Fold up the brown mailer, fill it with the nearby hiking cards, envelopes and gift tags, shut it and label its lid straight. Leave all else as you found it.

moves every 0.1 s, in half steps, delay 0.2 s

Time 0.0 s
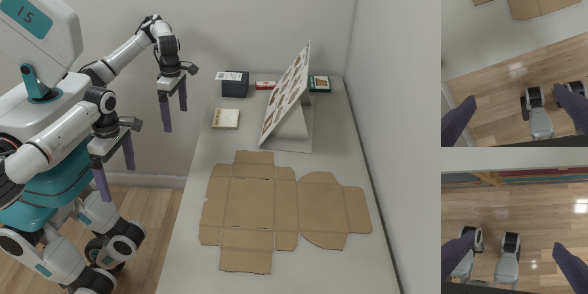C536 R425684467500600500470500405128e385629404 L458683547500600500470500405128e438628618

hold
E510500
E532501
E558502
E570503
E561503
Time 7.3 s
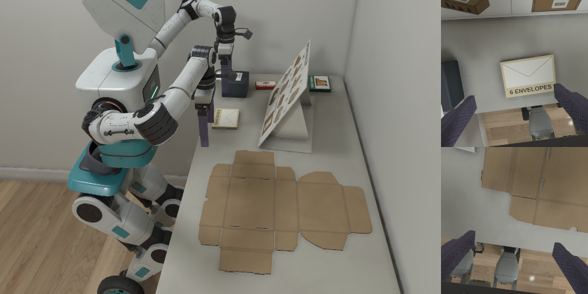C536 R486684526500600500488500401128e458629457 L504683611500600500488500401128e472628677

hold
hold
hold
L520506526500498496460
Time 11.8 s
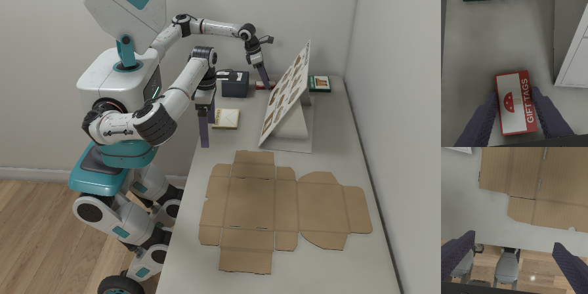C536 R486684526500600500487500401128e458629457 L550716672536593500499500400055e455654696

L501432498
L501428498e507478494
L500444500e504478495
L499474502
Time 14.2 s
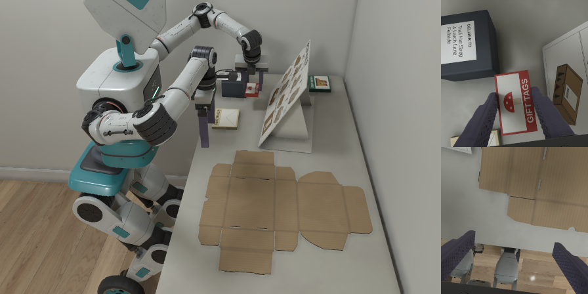C536 R486684526500600500487500401128e458629457 L529704631504593536599500488055e483635668

L500560500
L500538500
L500518500500500500519
L500506500
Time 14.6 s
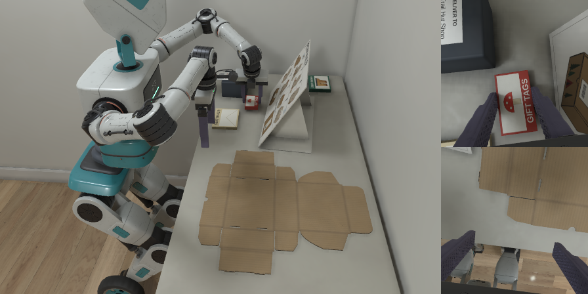C536 R486684526500600500487500401128e458629457 L529717631504593536599500488055e485640668

hold
hold
hold
hold
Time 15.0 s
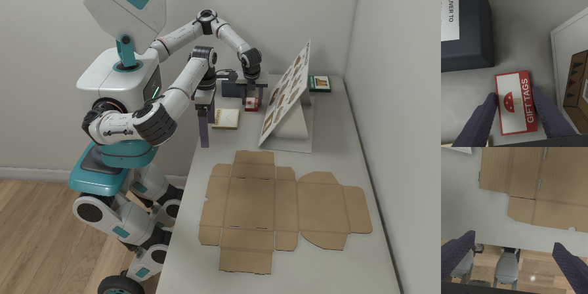C536 R486684526500600500487500401128e458629457 L529718631504593536599500489074e485641668

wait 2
L500468500
L500434500498500499500
L503414508496496498500e482464506
L507414520494486498500
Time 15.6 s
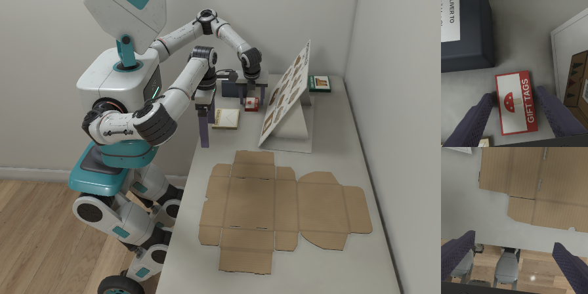C536 R486684526500600500487500401128e458629457 L529713631504593536599500489074e484638669

L515432543485460494500
L523452566473434491500
L530464580468422489500
L535470582467420486486
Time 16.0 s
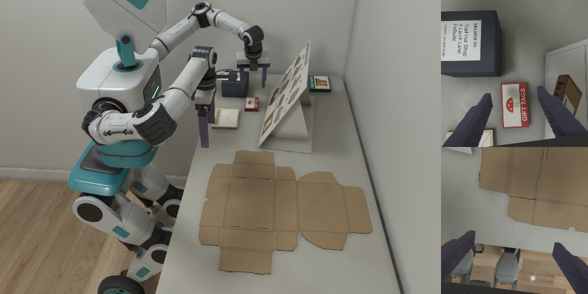C536 R486684526500600500487500401128e458629457 L532696640500597525598496518074e478635675

L543476579467420486500
L552482578469420485500e477510525
L570492572476422475500
L586500568483424463500
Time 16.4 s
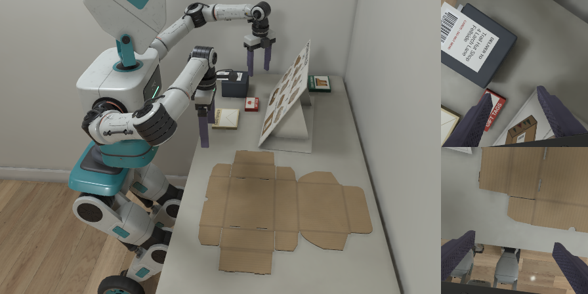C536 R486684526500600500487500401128e458629457 L540690656501600501575499566074e471638683

L599508565487424458500
L605512559487426458500
L607518545490442461500
L607522529494462467500
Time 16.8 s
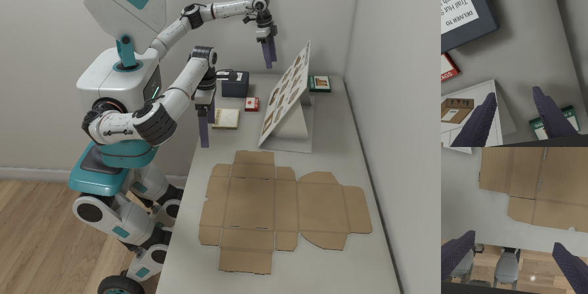C536 R486684526500600500487500401128e458629457 L559691671528596495524498597060e468643687

L606526510496482472500
L609530493499494476500e547510459
L608534484503500477500
L605532483503502477500
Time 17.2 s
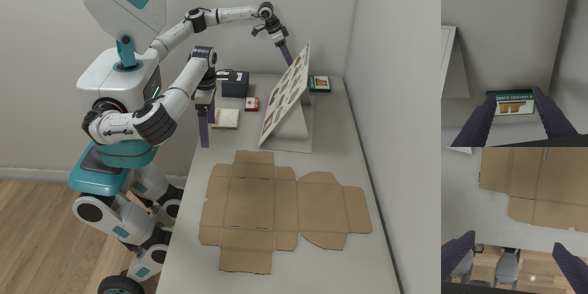C536 R486684526500600500487500401128e458629457 L585697676550586500498502600060e476645681

L593530485502504479500
L578524485502502484500
L547514487
hold
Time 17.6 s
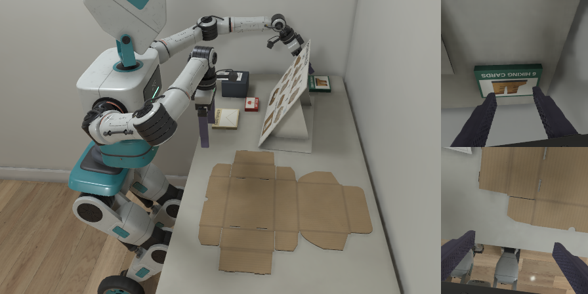C536 R486684526500600500487500401128e458629457 L602702675561579500499501600060e488652668

hold
L502502496501502498500
hold
hold
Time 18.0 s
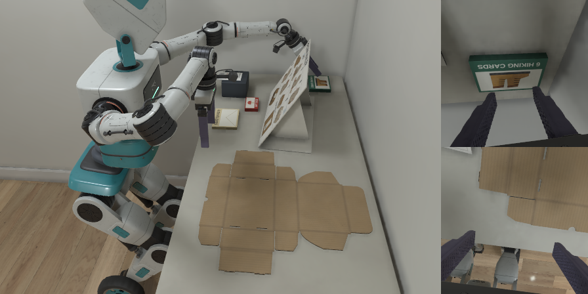C536 R486684526500600500487500401128e458629457 L606703673563578500499500600060e489653666

L498520499
L496540498
L498544499
L498536499
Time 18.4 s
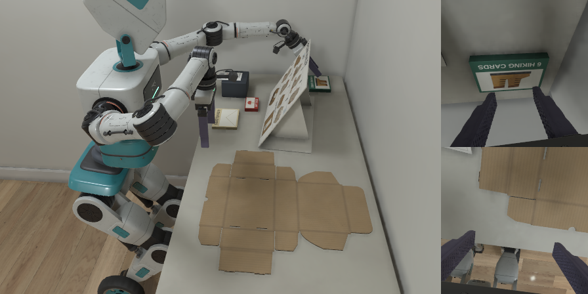C536 R486684526500600500487500401128e458629457 L606708673563578500499500600060e489654667

L498528499
L500518500
L500510500
hold
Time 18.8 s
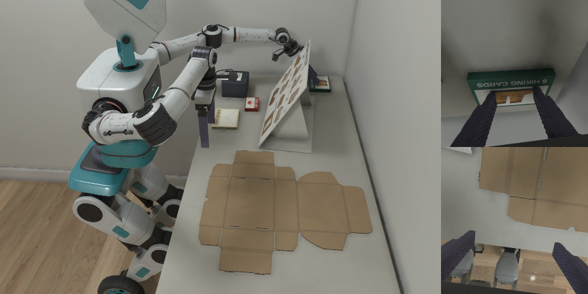C536 R486684526500600500487500401128e458629457 L606714673563578500499500600060e489657668

hold
L482506501500500504500
L464508502501500509500
L449508507500500511500
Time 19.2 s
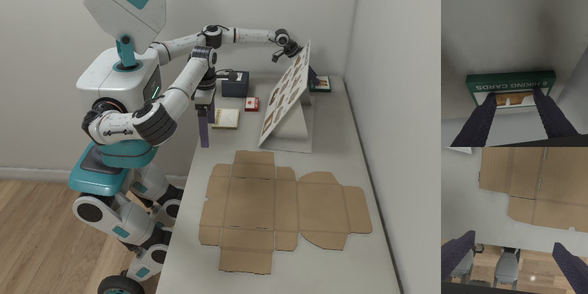C536 R486684526500600500487500401128e458629457 L605714673563578500499500600060e488656669

L440508510501500513500
L431508510500500515500
L426508511499500517500
L422508511500500520500
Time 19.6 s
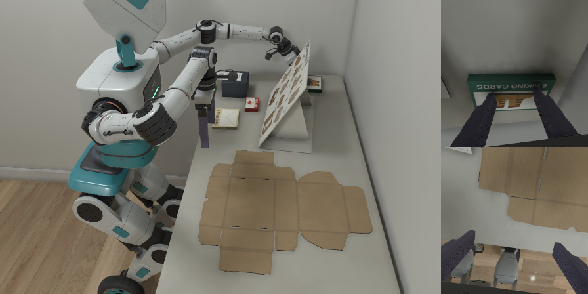C536 R486684526500600500487500401128e458629457 L591714675556583500499500600060e480653678

L417508511500500520500
L417508513499500519500
L417508513499500519500e459490531
L420508510501500518500
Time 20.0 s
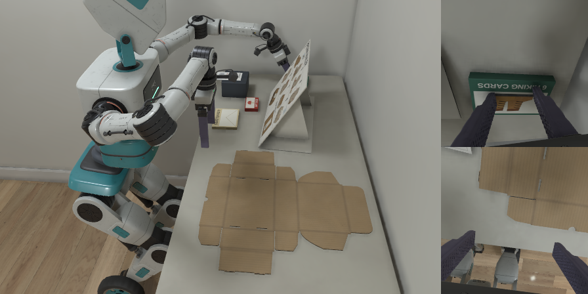C536 R486684526500600500487500401128e458629457 L574714677545589500499500600060e471652687

L423508509501500518500
L429508509499500517500
L435508510500500515500
L442508509501502513500
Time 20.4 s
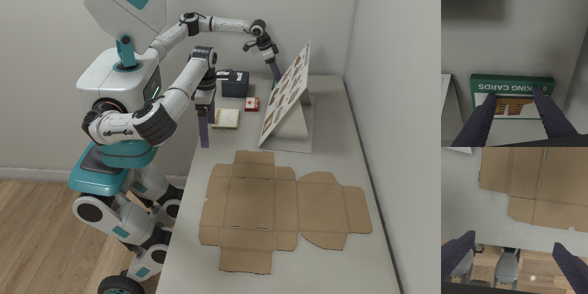C536 R486684526500600500487500401128e458629457 L559715678536593500499500600060e462651692

L454506507499502513500
L472504504
L488498502
L496484500
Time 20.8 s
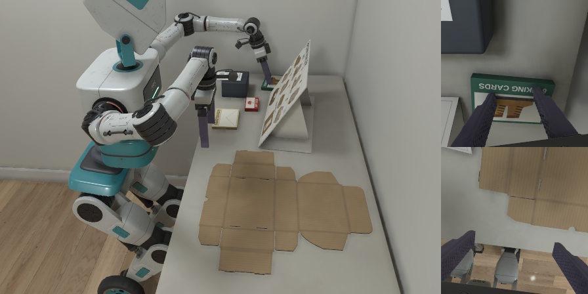C536 R486684526500600500487500401128e458629457 L552715679530595500500500600060e458652695

L500470500501500503540
L502462501502504512540
L504460500504512521540
L503466497512544522540
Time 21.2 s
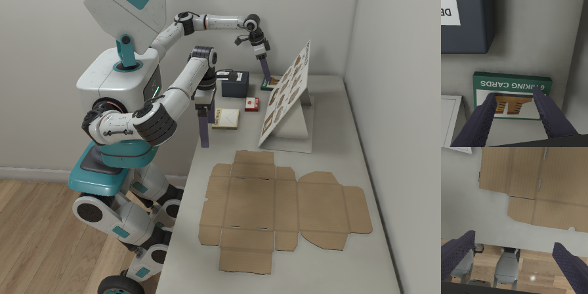C536 R486684526500600500487500401128e458629457 L551708680524597500502499600072e460650693

L501474498519576521535
L502478501522588520500e541474463
L504480500522590520500e540474460
L504482500524592521500
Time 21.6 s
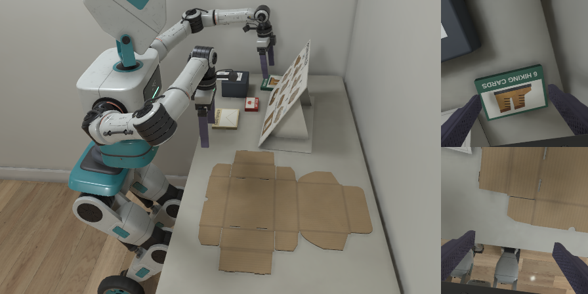C536 R486684526500600500487500401128e458629457 L552703679511599504547491588118e470644685

L504486502525592519500
L506488502523592518500
L505488504522590520500
L503490503520580519500
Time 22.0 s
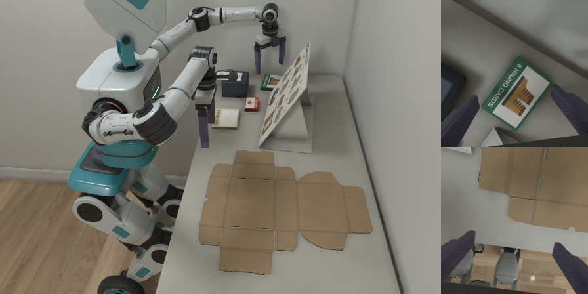C536 R486684526500600500487500401128e458629457 L553699680503598519596492526118e477641679

L504492502516566513500
L504494502510538508500
L502498501
hold
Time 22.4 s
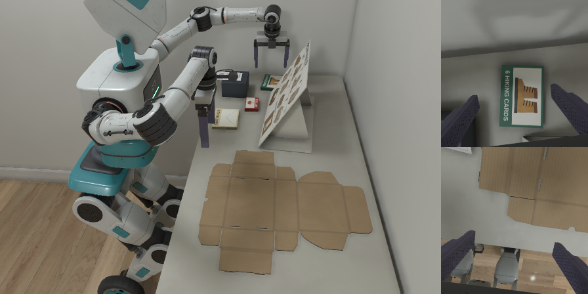C536 R486684526500600500487500401128e458629457 L554698680504596527599500487118e478640677

hold
L508530497498508499500
L515560495498516499500
L515576495497516501500e506520502
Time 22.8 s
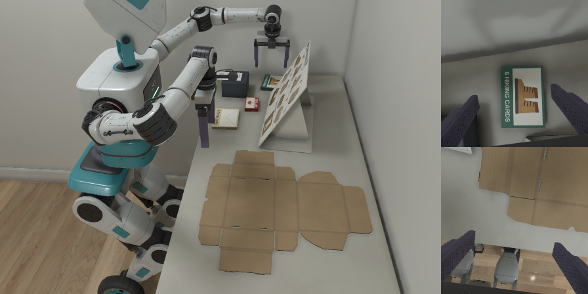C536 R486684526500600500487500401128e458629457 L555702679505596527598500483118e478641677

L512572496497512501500
L507556499498508499500
L502542501
L500522500
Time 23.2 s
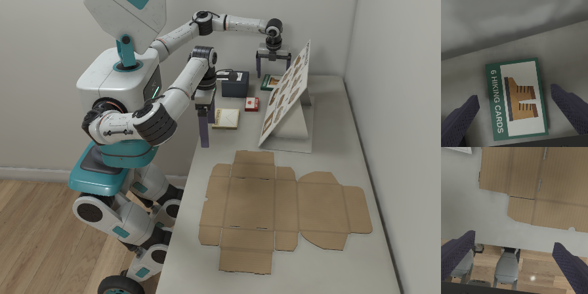C536 R486684526500600500487500401128e458629457 L557716679506597525597500475118e480646677

hold
hold
L500500500500500500473
hold
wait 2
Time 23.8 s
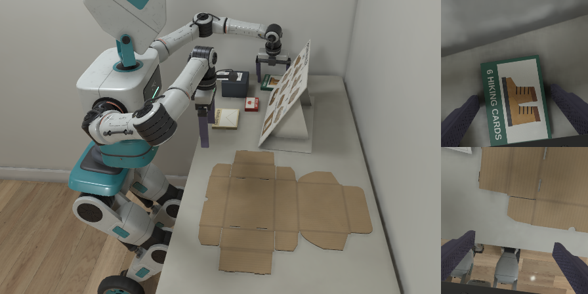C536 R486684526500600500487500401128e458629457 L557718679506597525597500475118e479647678

hold
hold
L500498500
L500490500500500500496
L500478500
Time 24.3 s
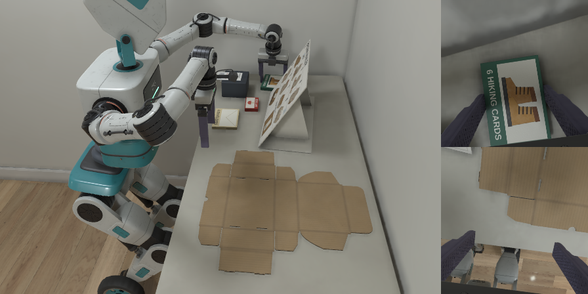C536 R486684526500600500487500401128e458629457 L557718679506597525597500475094e479647678

L500456500
L498438499
L499428497
L501432498
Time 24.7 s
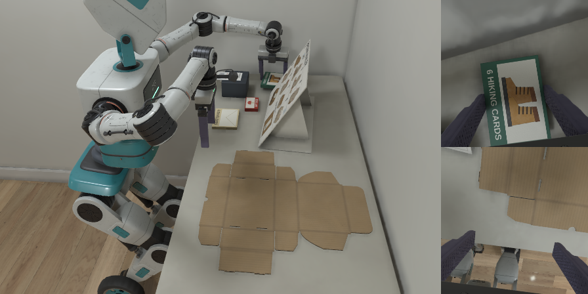C536 R486684526500600500487500401128e458629457 L557709679506597525597500475093e479644677

L502458501
L500486500
hold
hold
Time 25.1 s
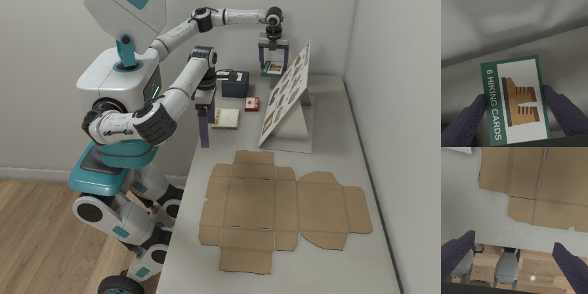C536 R486684526500600500487500401128e458629457 L557700679506597525597500475093e479641676

L498474499
L494452493
L474456463500498500500
L451476434500496500500
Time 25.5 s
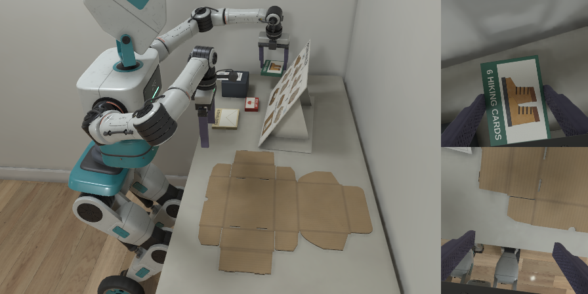C536 R486684526500600500487500401128e458629457 L557696679506597525597500475093e479639675

L437492417500494500500
L432500409499494502500e482488512
L429502405499494502500e487486505
L429502405499494502500e494488500
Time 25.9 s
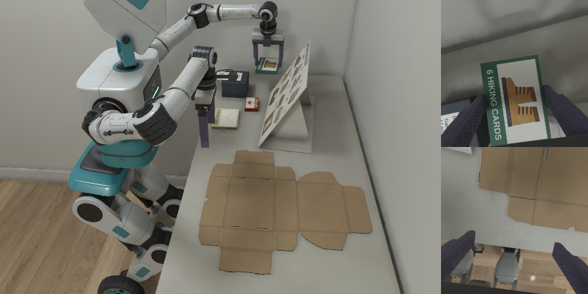C536 R486684526500600500487500401128e458629457 L544692661506596526598499478093e474636679

L429502405499494502500e501488492
L430502404499494502500e508486486
L428504403497494501500e510482480
L427504405497494503500
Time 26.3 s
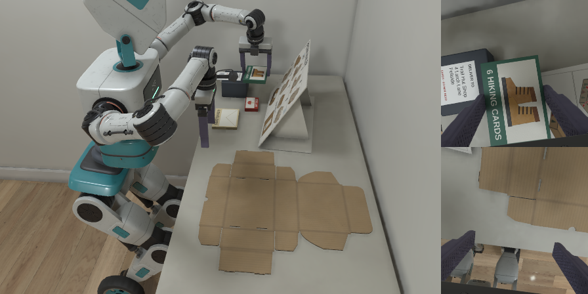C536 R486684526500600500487500401128e458629457 L531692644506596526598499482093e474633678

L429502405498494504500
L430502404499494502500
L433506407499494502500
L438510416497494501500e521474450
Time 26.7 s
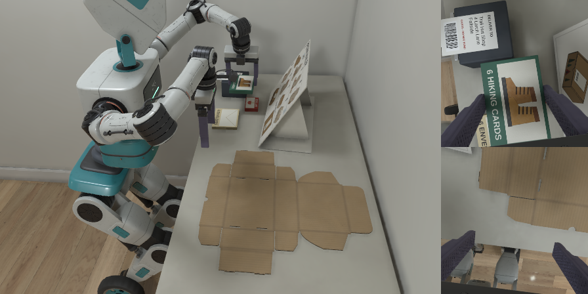C536 R486684526500600500487500401128e458629457 L516692623504596526599500486093e478629670

L450524432
L464540450
L479562472499498502500
L490574487
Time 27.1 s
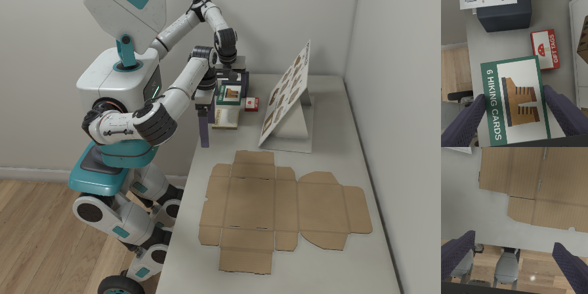C536 R486684526500600500487500401128e458629457 L504696607503596526599500489093e483626661

L497572497
L498560499
L500538500
L500518500498500499521
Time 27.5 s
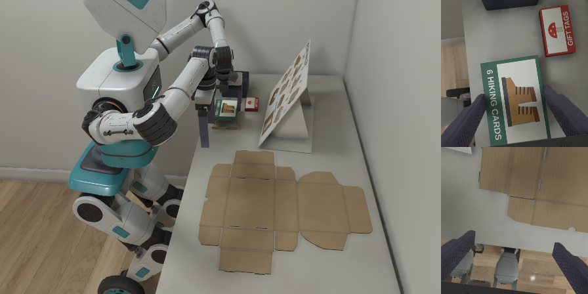C536 R486684526500600500487500401128e458629457 L502711604502596526599500490093e487632659

hold
L500502500500500500500
hold
hold
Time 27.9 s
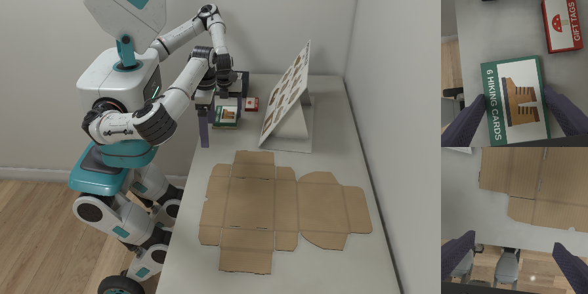C536 R486684526500600500487500401128e458629457 L502715604503597526599500490114e488633659

hold
L500474500e491482501
L500450500500506500500
L503442497496532505500
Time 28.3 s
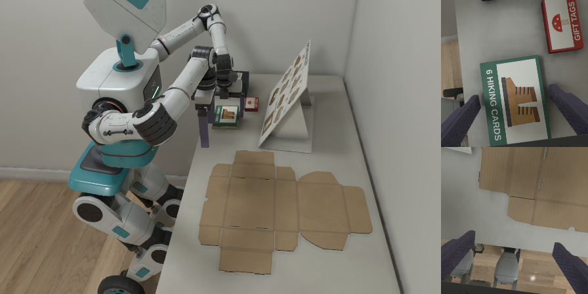C536 R486684526500600500487500401128e458629457 L502711604503597526599500489114e487631659

L508446497492558510460
L512454496491576511460
L512460496491584511460
L510464496490586513500e487508527
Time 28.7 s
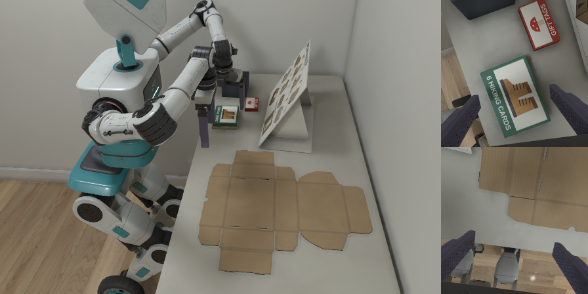C536 R486684526500600500487500401128e458629457 L503701603506598519588504453114e483630664

L509466495490586513462e487508525
L509466493488586512500e492514520
L509466495490584513500e496514516
L508470497491574511500e499510508
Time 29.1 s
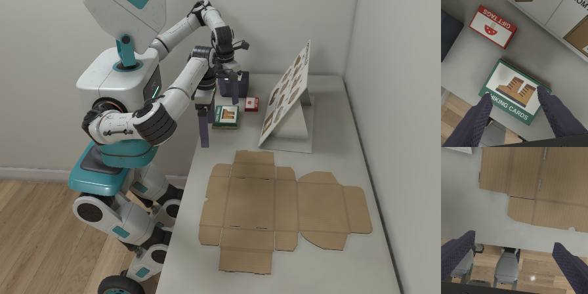C536 R486684526500600500487500401128e458629457 L505693602505600507541504409074e481633669

L503476497492562510500
L503486499496536505500
hold
hold
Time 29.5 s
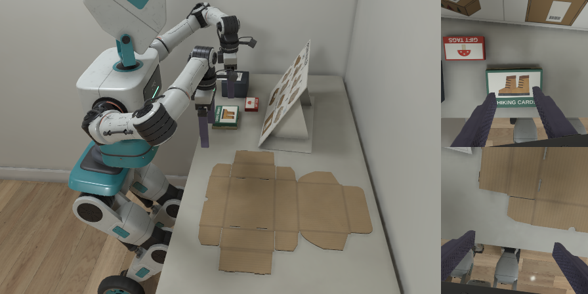C536 R486684526500600500487500401128e458629457 L506688602500600500497500400060e481635671

L500502500500500500500
hold
L500500500
hold
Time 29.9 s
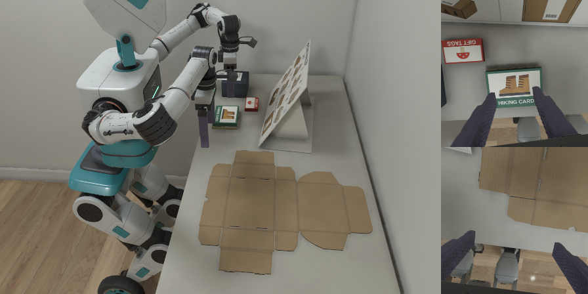C536 R486684526500600500487500401128e458629457 L506688602500600500497500400060e481635671

hold
B499500502
B497500507
B495500513
B493500520
B490500528
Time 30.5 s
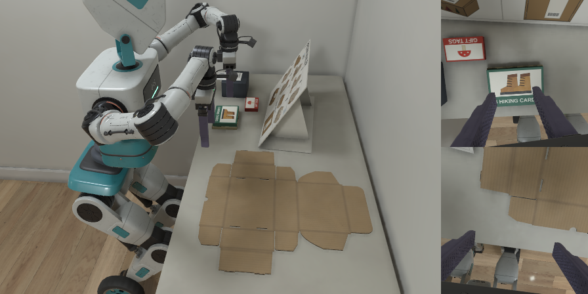C536 R486684528500600500489500401128e459629458 L505688604500600500499500400060e478635673

B487499535
R499500502 B484499541
B482499547
L499500502 B481499553
